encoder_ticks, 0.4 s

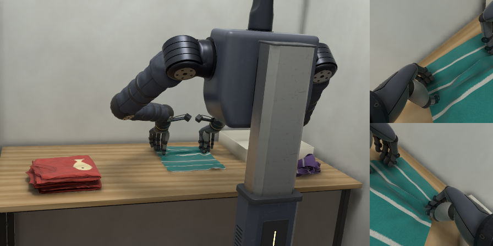R joints 43 22 -63 76 19 -55 52, 619 -90 16, 2 4 -100, 100 8 2, 0, tips 16 40 125, 22 53 126, 3 51 125, -13 47 122, -27 49 109. L joints 50 23 -74 72 25 -50 59, 636 94 16, 2 -5 -100, -100 7 -3, 41, tips 15 -19 124, 21 -75 126, 4 -74 125, -12 -75 122, -27 -76 109. Torso joints 760. Base. Camera -1134 630 610, 91 -32 -24, -32 -95 7
2532,2296,1328,2909,2266,1420,2640,0,16,40,125,22,53,126,3,51,125,-13,47,122,-27,49,109,2620,2310,1201,2862,2330,1480,2715,41,15,-19,124,21,-75,126,4,-74,125,-12,-75,122,-27,-76,109,760,0,0,2048

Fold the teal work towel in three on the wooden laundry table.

2532,2294,1327,2905,2266,1422,2639,0,16,57,119,20,43,123,4,47,123,-13,46,122,-28,49,109,2618,2311,1201,2863,2327,1479,2717,30,15,-24,124,21,-68,126,4,-69,125,-12,-70,122,-27,-71,109,760,0,0,2048
